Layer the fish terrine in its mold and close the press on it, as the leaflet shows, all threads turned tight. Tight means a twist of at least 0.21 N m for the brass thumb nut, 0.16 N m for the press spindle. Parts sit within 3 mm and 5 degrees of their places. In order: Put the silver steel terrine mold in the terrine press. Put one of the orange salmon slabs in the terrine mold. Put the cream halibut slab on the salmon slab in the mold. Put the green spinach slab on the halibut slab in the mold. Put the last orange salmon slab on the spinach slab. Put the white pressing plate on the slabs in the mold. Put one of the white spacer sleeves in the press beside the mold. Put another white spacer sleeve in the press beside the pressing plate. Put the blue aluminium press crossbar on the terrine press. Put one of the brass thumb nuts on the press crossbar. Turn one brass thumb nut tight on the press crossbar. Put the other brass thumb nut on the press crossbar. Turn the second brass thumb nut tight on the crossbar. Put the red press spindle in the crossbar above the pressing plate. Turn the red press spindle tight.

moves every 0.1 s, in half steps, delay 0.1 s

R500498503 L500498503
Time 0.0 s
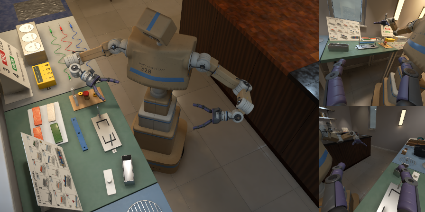C551 R441811528587519455454502411126t500426646i500574647e375827608 L564834501401514507504481598126t500575646i500426647e641829553

B501503497
B504509490
B509518480
B514528469
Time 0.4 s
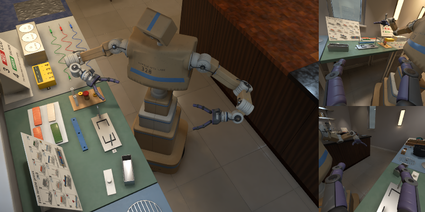C551 R441811528586518453452502412126t500426646i500574647e376827609 L564834499401514509506481598126t500575646i500426647e641829550

B518536459
B523544450
B527550443
B530556436
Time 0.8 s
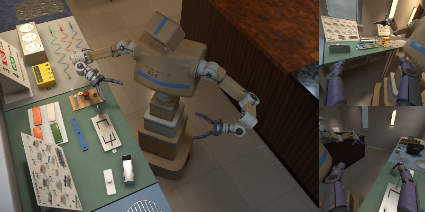C551 R445811526580518443442502419126t500426646i500574647e389827613 L564834482403514521518481596126t500575646i500426647e646829526

B532560432
B534564427
B535564427
B535563427
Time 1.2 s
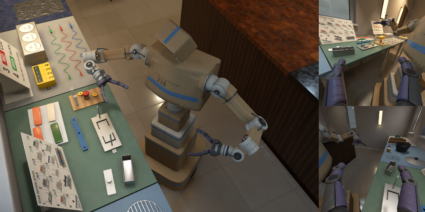C551 R451811520567519428427502432126t500426646i500574647e412827617 L559834454409514540537481591126t500575646i500426647e648829483

B534562429
L499496504 B531559432
B529555438
B526550443
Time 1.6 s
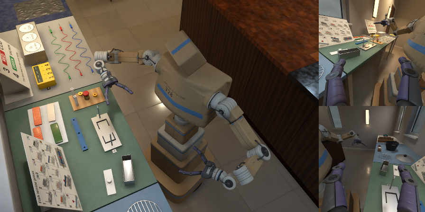C551 R456811514552519416415502448126t500426646i500574647e437827617 L549834428419514557554481582126t500575646i500426647e642829438

B522542452
B518534461
B513525472
B508516482
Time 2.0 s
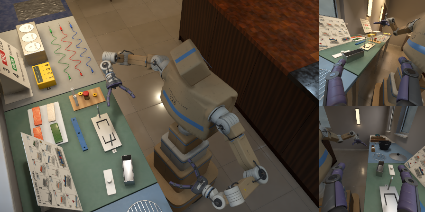C551 R458811510540519410409502459126t500426646i500574647e455827614 L539834412427514567564481574126t500575646i500426647e631829408

hold
hold
hold
hold
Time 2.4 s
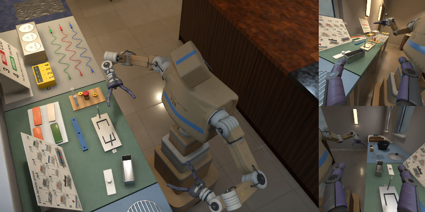C551 R458811510539519410408502461126t500426646i500574647e459827613 L537834410428514568566481573126t500575646i500426647e629829401

hold
hold
hold
R502498501t500501500i500499500
R503500490502494507500t500512500i500488500
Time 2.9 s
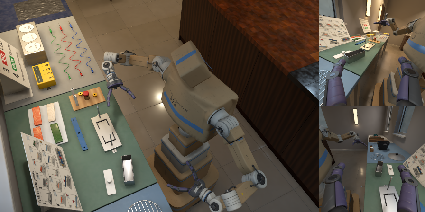C551 R458811509539519410408502461126t500426646i500574647e458827613 L537834410428514568565481573126t500575646i500426647e629829401

R505506475504490514500
R509520450508492518500t500510499i500490499
R513536427515496516500t500507499i500490499
R516548411521500515500t500506500i500489500
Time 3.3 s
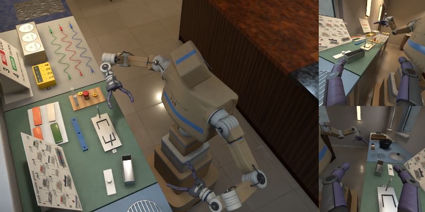C551 R459813504542524412410496456107t500438646i500561647e454825607 L537834410428514568565481573126t500575646i500426647e629829402

R517556404522502514500t500505500i500488500
R517560401524506512500t500506500i500489500
R517562401525508511500t500507500i500495500
R518562402525508511500t500508500i500496500e486480396
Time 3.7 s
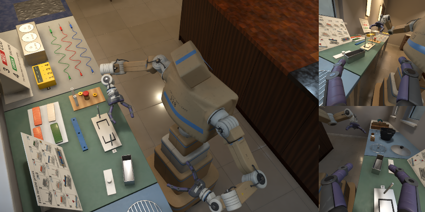C551 R462825484539541417411495456085t500446646i500548647e447824587 L537834410428514568565481573126t500575646i500426647e629829402

R518564402526508509500i500499500e493474394
R515564402529510509500i500487499
R517566401529512509500i500499500
R517566404532514509500t500502500
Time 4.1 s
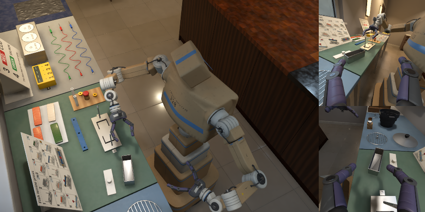C551 R464837467533555424409497458075t500453646i500544647e445820565 L537834410428514568565481573126t500575646i500426647e629829402

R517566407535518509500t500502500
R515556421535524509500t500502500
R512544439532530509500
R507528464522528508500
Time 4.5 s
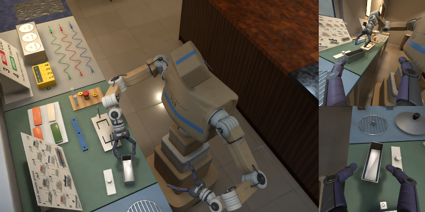C551 R467853445522576438405501468071t500455646i500543647e452813540 L537834410428514568565481573126t500575646i500426647e629829402

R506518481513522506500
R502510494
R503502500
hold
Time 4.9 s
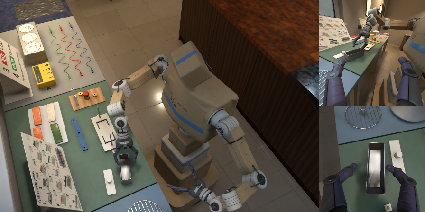C551 R468858440510583445402500482071t500456646i500543647e458810530 L537834410428514568565481573126t500575646i500426647e629829402

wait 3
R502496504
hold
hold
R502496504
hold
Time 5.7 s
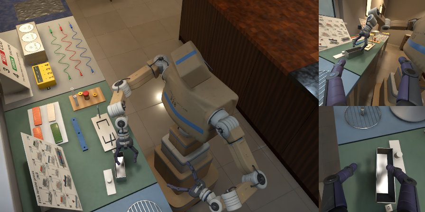C551 R468858440510583445402500483071t500456646i500543647e458810530 L537834410428514568565481573126t500575646i500426647e629829402

hold
R491492508
R478488513500502500500
R463490518
R456496520
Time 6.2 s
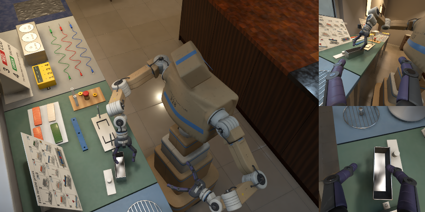C551 R466857441509583445401500483071t500456646i500543647e458809531 L537834410428514568565481573126t500575646i500426647e629829402

R460500519
R474502515
R487502510
hold
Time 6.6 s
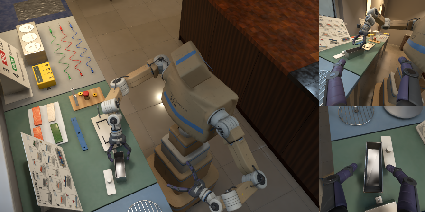C551 R458857444509583445401500483071t500456646i500543647e455809534 L537834410428514568565481573126t500575646i500426647e629829402

hold
hold
R498514499
R495530496
R497542492
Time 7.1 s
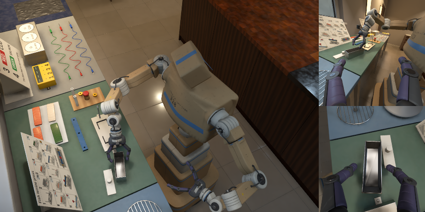C551 R458859443509583445401500483071t500456646i500543647e455810534 L537834410428514568565481573126t500575646i500426647e629829402

R499542492
R501536493
R502528494
R503516497
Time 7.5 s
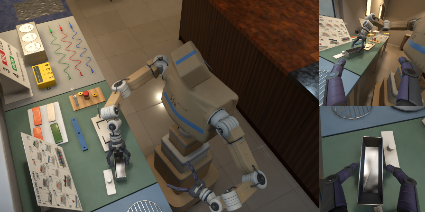C551 R457868441509583445401500483071t500456646i500543647e457814532 L537834410428514568565481573126t500575646i500426647e629829402

hold
hold
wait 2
Rt500505500i500495500
hold
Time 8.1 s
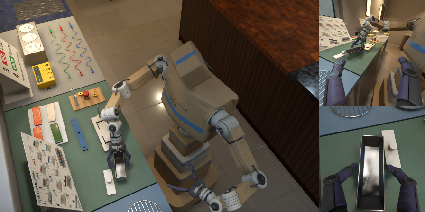C551 R458870440509583445401500483071t500456646i500543647e458815532 L537834410428514568565481573126t500575646i500426647e629829402

Rt500505500i500495500
Rt500505500i500495500
Rt500505500i500495500
Rt500505500i500495500
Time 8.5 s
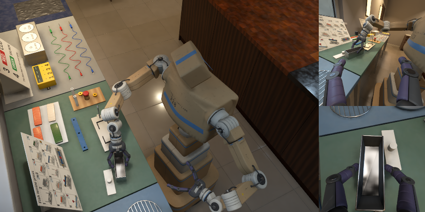C551 R458870440509583445401500483059t500462646i500538647e458815532 L537834410428514568565481573126t500575646i500426647e629829402

Rt500499500i500495500
Rt500499500i500495500
Rt500509499i500488498
R502496504t500520496i500475493
Rt500527492i500465487
Rt500525492i500465487
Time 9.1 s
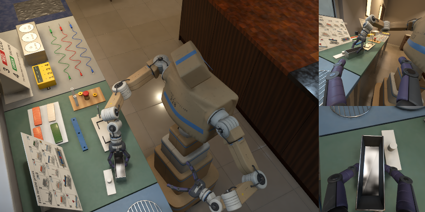C551 R457870440509583445401500483051t500465646i500533647e458815532 L537834410428514568565481573126t500575646i500426647e629829402

Rt500526492i500463486
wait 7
R502494504
R502478504
R502460504
R502452504
R502456504
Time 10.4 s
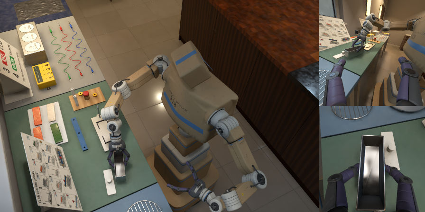C551 R457866440509583445401500484049t500467646i500533646e458813532 L537834410428514568565481573126t500575646i500426647e629829402

R502468504
hold
hold
hold
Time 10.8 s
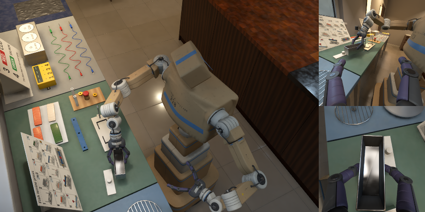C551 R458861440509583445401500484049t500467646i500533646e457810531 L537834410428514568565481573126t500575646i500426647e629829402

R502480510501498498500
R504462514504494498500
R509434523505490497500
R514416530508486494500e504422493
